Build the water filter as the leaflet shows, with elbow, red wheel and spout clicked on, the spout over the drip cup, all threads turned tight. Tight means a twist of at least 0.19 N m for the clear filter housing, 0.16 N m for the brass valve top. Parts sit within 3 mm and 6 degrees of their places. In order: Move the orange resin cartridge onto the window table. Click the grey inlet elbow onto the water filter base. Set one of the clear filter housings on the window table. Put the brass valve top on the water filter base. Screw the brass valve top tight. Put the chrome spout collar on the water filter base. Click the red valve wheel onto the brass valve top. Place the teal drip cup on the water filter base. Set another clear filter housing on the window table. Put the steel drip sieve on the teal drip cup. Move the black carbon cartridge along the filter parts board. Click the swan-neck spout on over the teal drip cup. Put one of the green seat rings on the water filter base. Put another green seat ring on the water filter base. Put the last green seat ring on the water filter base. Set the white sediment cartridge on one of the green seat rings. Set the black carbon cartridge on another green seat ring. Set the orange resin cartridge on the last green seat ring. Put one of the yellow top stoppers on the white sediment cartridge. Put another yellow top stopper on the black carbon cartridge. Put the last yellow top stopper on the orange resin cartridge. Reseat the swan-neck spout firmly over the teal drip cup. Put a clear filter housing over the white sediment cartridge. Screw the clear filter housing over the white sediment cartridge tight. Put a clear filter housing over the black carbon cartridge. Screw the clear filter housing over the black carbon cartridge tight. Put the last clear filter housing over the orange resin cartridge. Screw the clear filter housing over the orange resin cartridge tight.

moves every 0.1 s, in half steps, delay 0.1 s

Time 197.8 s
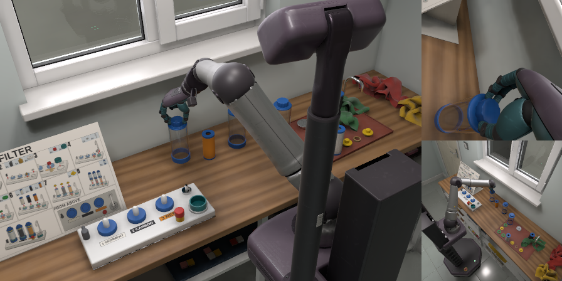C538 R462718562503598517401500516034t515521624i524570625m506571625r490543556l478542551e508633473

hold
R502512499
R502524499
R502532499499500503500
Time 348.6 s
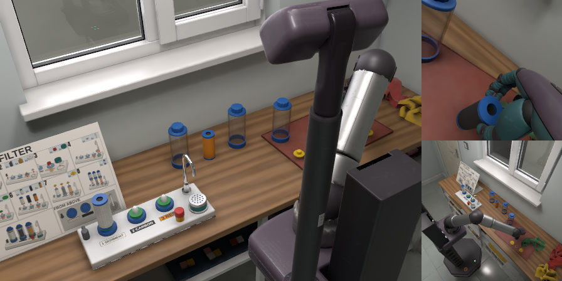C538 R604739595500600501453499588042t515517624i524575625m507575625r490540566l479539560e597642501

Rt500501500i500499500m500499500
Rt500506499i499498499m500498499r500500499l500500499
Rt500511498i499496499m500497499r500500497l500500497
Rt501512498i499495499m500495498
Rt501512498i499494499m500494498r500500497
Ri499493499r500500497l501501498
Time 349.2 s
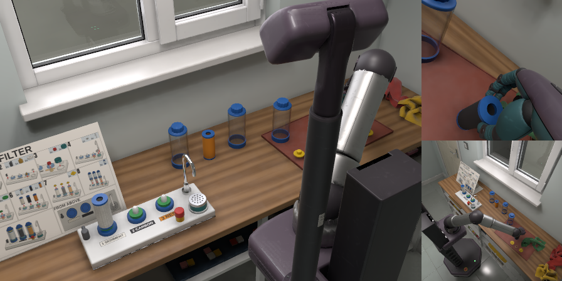C538 R604739595500600501453499588040t515519624i524574625m507574625r490540564l479539557e597642500

Rl501501498
Rr500500497l501501498
Rr500500497l500500498
hold
R498486497r500501497l500500498
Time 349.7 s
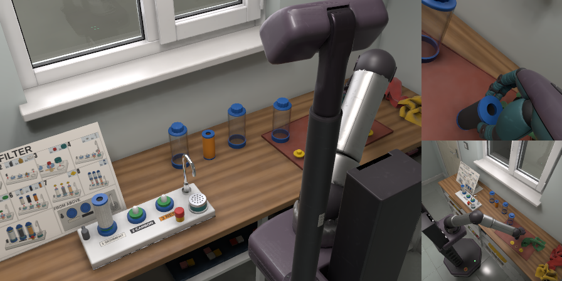C538 R604739595500600501453499588039t515519624i524573625m507573625r490540559l479540554e597642500

R494468497
R486442496
R474418494i500494499m499494499r500501499l500501499
R458400491
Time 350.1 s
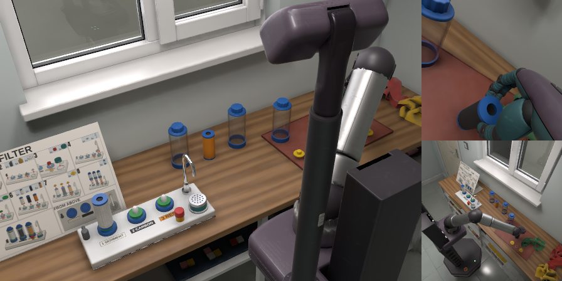C538 R603733595500600501453499588039t515519624i524573625m507573625r490541557l479540552e596639499

R439392486
R427390484r499501499l500501499
R419390481
R415392479
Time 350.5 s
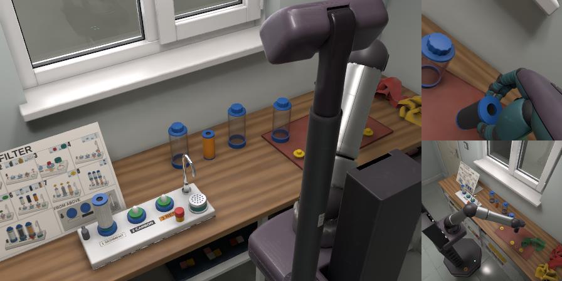C538 R593715593500600501453499588039t515519624i524573625m506573625r490542556l478542551e588630493

R414394477
R408402476
R402412472
R392430467
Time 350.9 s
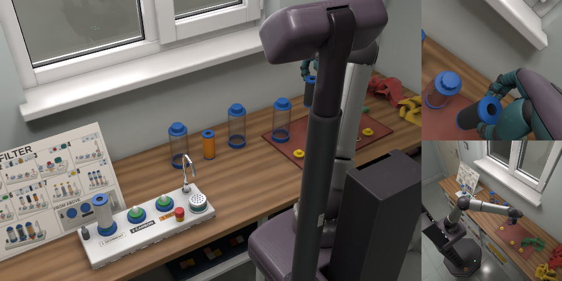C538 R578698589500600501453499588039t515519624i524573625m506573625r490542556l478542551e578621485

R383452462
R378472458
R375486457498500501500
R376492455
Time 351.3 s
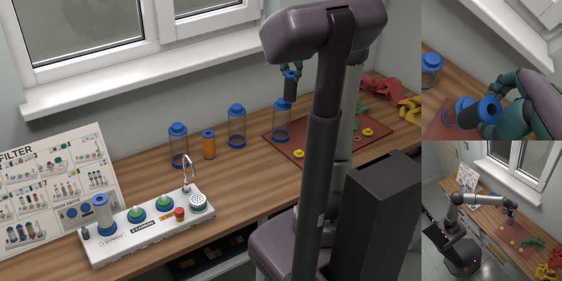C538 R555690582500600501453499588039t515519624i524573625m506573625r490542556l478542551e567615474

R377496452
R379498448
R382498445
R383498442
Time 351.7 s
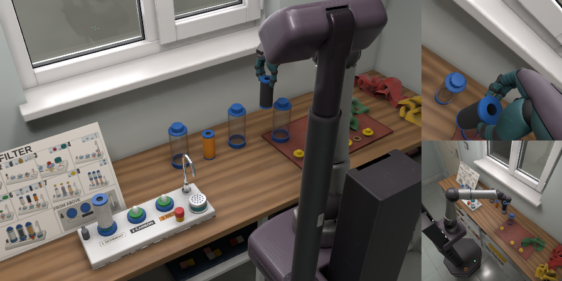C538 R536690575500600500453500588039t515519624i524573625m506573625r490542556l478542551e563613469

R384498441
R385498438
R387496437
R389496433
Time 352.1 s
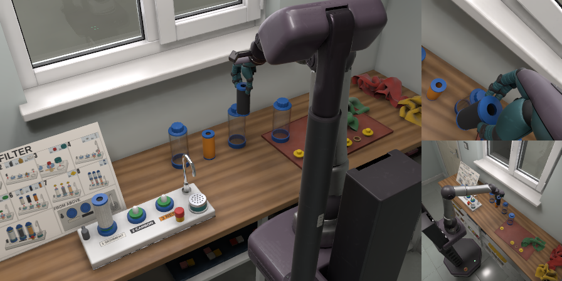C538 R516690565500600500453500588039t515519624i524573625m506573625r490542556l478542551e558611463

R391496433
R392498430
R393498427
R395498423
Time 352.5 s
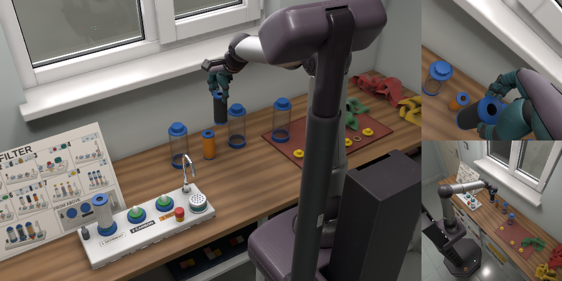C538 R497690553500600500453500588039t515519624i524573625m506573625r490542556l478542551e555610458

R396498421
R400498419
R400498419
R402498415t500511498i499494499m501494498r500501500
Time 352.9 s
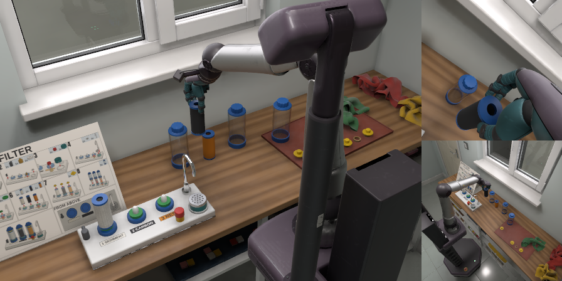C538 R479690540500600500453500588039t515519624i524573625m506573625r490542556l478542551e552610455

R403500412
R406506410
R408514409
R412526407
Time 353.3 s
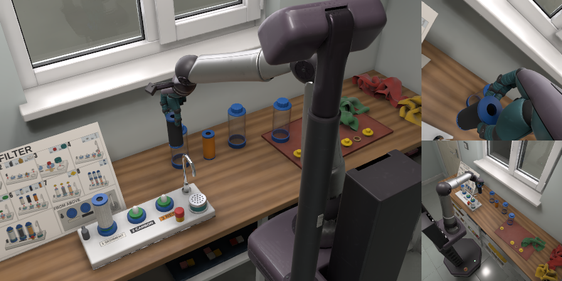C538 R462691525500600500453500588039t515518624i524573625m507573625r490543556l478542551e548610455

R415542410
R420554410
R422560410
R428562412
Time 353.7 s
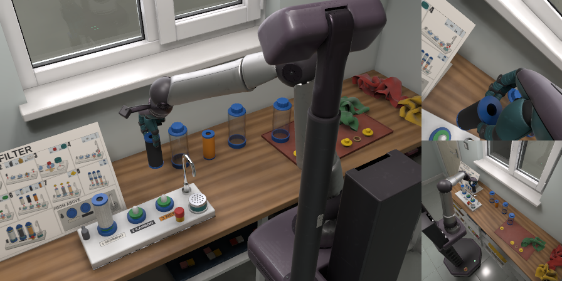C538 R447699509500600500453500588039t515518624i524573625m507573625r490543556l478542551e540612456

R433564416
R443562427
R455560440
R470552455
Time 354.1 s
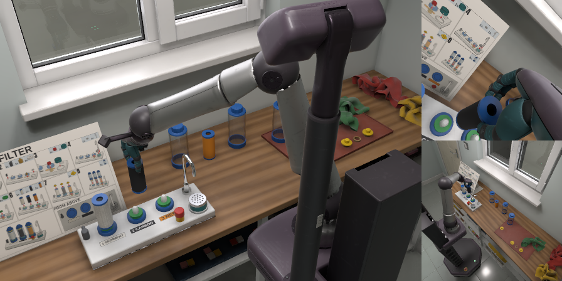C538 R435710495500600500453500588039t515518624i524573625m507573625r490543556l478542551e529615456

R481542470
R490526483
hold
R501502497
